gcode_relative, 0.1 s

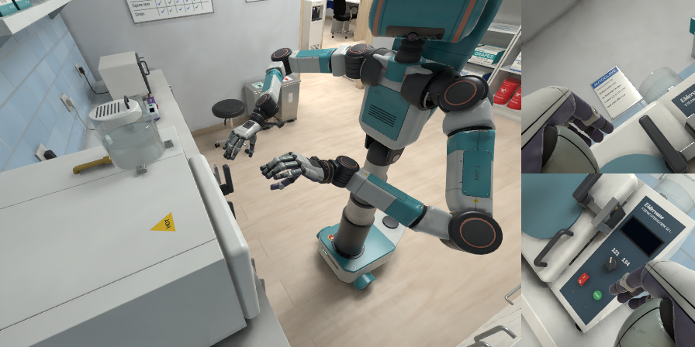R 553 -175 1025, 43 17 -89, 80 39 46, 93, tips 15 -10 122, 21 103 119, 4 105 123, -13 106 120, -29 101 99. L 565 101 1144, 94 -11 -31, -31 4 -95, 58, tips 15 -12 122, 21 -85 123, 4 -84 123, -13 -84 120, -28 -85 106. Camera 756 502 1566, -28 -69 -67, -90 43 -6

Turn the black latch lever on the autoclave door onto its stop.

T1 G91 G1 X1.5 Y0.4 Z-0.3
T2 G91 G1 X-5.9 Y1.9 Z0.0 A0.0 B0.6 C-0.8 S77.0
T2 M100 (thumb) 0.0 4.2 0.0
T2 M100 (index) -0.5 -3.4 -0.2
T2 M100 (middle) 0.0 -3.4 0.0
T2 M100 (ring) 0.0 -3.6 0.0
T2 M100 (little) 0.0 -1.4 -0.9
